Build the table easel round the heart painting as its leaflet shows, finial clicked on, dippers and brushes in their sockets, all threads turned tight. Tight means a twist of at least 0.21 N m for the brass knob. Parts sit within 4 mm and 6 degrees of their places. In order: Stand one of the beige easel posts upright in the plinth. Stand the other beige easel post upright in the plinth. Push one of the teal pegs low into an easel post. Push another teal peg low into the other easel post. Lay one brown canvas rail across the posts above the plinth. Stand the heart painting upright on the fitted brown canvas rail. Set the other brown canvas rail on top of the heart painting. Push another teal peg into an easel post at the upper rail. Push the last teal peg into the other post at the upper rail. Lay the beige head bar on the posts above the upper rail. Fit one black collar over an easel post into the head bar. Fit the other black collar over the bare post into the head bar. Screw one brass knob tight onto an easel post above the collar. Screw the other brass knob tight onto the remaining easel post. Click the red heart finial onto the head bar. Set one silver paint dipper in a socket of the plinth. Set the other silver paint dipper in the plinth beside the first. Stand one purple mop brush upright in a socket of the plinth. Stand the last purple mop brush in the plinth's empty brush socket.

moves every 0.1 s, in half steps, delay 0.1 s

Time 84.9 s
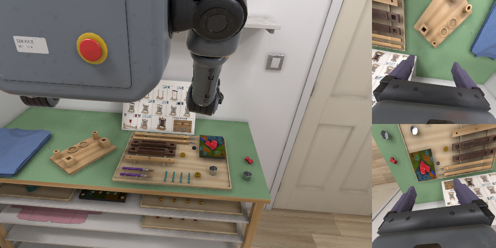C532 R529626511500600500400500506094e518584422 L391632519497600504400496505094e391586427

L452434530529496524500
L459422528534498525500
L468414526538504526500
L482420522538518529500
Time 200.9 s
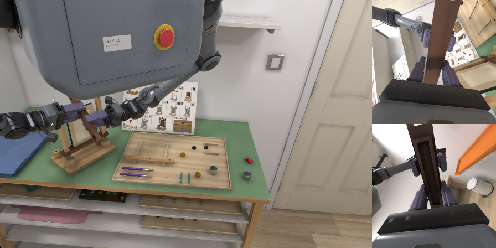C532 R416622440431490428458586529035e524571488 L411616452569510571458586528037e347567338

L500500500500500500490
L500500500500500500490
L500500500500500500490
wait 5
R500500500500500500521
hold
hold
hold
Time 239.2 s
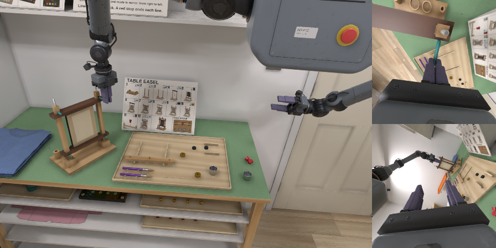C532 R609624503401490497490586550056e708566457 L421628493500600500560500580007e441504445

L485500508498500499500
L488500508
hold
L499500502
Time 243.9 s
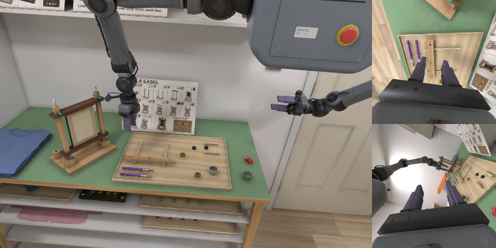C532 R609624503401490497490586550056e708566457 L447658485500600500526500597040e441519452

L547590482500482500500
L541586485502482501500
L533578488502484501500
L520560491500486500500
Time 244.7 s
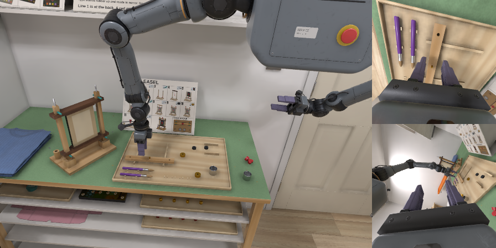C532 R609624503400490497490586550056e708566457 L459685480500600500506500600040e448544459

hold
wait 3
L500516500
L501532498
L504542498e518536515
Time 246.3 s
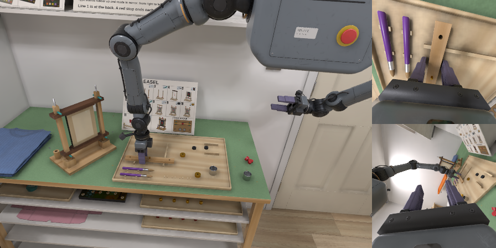C532 R609624503400490497490586550056e708566457 L459698480500600500506500600040e454555462

hold
hold
hold
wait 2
L500486500
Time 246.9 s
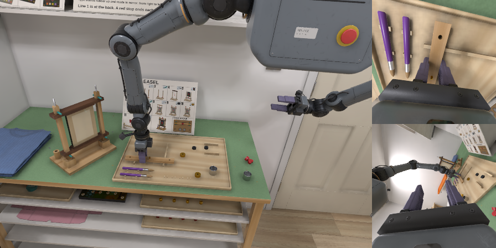C532 R609624503401490497490586550056e708566457 L459698480500600500506500600027e454555462

L500468500
L496444502500498500500
L496424502500494500500
L487410500500488500500
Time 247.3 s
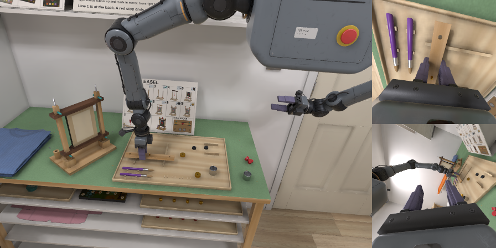C532 R609624503400490497490586550056e708566457 L459691480500600500506500600027e450548461

L480402499498482499500
L470402498498478499500
L463404501500478500500
L457406498500478500500
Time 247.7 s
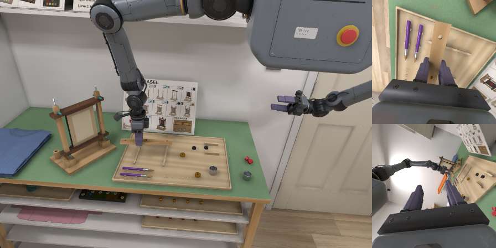C532 R609624503401490497490586550056e708566457 L455669480500600500493500600027e443529455

L452410499500478497500
L447412498500478497500
L445412501500478500500
L440414500500480500500
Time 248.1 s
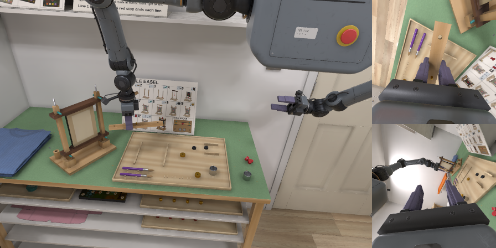C532 R609624503401490497490586550056e708566457 L444649480500600500476500597027e441511448

L439416499498480499500e506440461
L437418497498478499500e508450462
L434420497500478500500
L432422498500480500500
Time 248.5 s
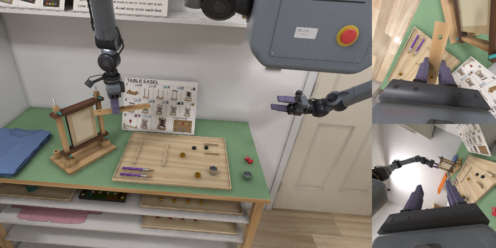C532 R609624503401490497490586550056e708566457 L431630480500600500460500592027e442497440

L430424499500478500500
L428426500500478500500
L425428500500478500500
L420432499500478500500
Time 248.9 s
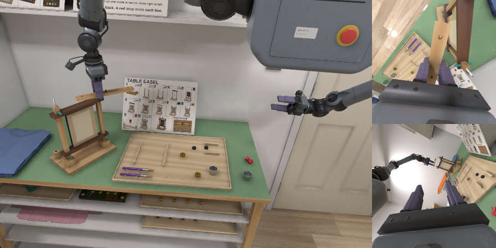C532 R609624503400490497490586550056e708566457 L415612479500600500445500584027e444489435

L418440499500476500500
L412458497500472500500
L413482498500470500500
L438520500499476502500
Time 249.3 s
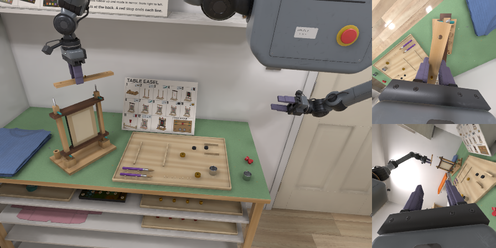C532 R609624503401490497490586550056e708566457 L396599479500600500430500571027e444488437

L467550499499482502500
L488554498499490502500
L496538502
L499520502502500501500
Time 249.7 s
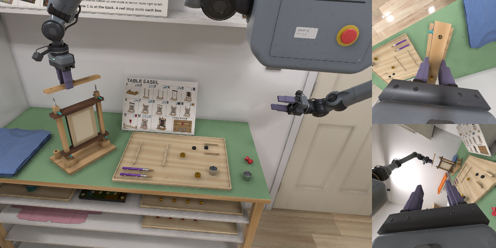C532 R609624503400490497490586550056e708566457 L387607479500600500420501560027e442497443

hold
hold
hold
hold
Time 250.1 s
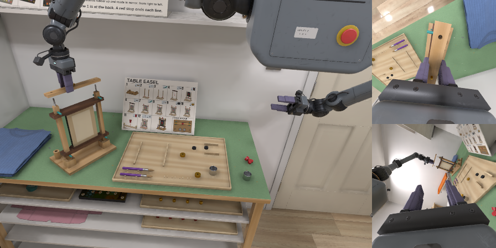C532 R609624503401490497490586550056e708566457 L387609479500600500420500560027e442499443

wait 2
L500506500
L502514501
L503516500
L500512500
L500508500
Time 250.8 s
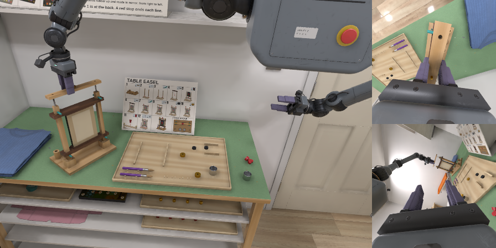C532 R609624503400490497490586550056e708566457 L387612479500600500420500560027e442500443

L500508500
hold
hold
hold
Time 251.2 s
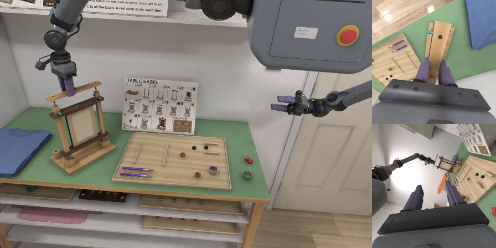C532 R609624503400490497490586550056e708566457 L387614479500600500420500560027e441501444

hold
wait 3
L500510500
L500518500
L500524500
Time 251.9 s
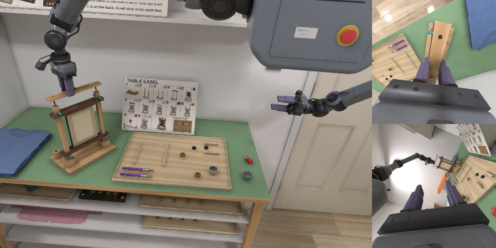C532 R609624503401490497490586550056e708566457 L387614479500600500420500560027e441502444

L500526500
L500524500
L500520500500498500515
L500512500
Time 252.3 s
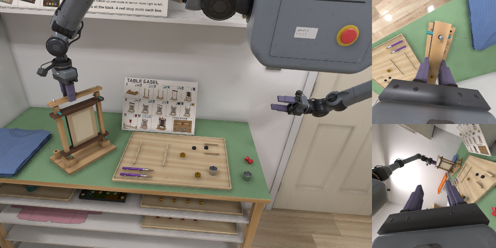C532 R609624503400490497490586550056e708566457 L387620479500600500420500560027e441505446

hold
hold
hold
hold
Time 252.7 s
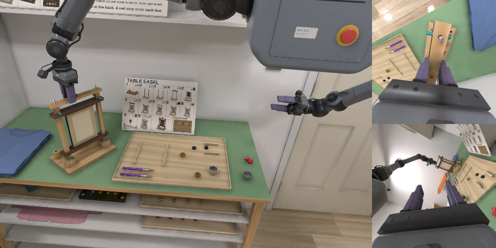C532 R609624503401490497490586550056e708566457 L387621479500600500420500560034e441506446

hold
hold
L500482500
L500462500
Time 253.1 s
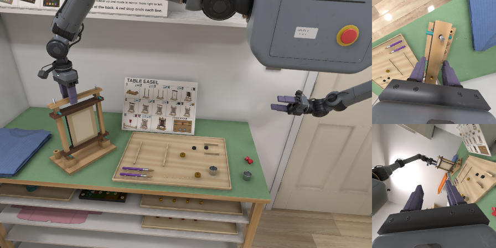C532 R609624503401490497490586550056e708566457 L387622479500600500420500560042e441506446

L498440499
L504424501498502499500
L528420507498506499500
L555432512500508500494
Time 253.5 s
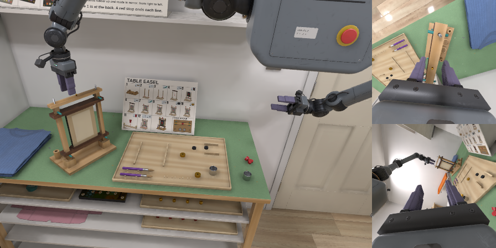C532 R609624503401490497490586550056e708566457 L388609479500600500420500560042e442498443

L580464517500510500500
L599498522501510498500e508476468
L606520526500510497500e504494477
L603528523498508499500
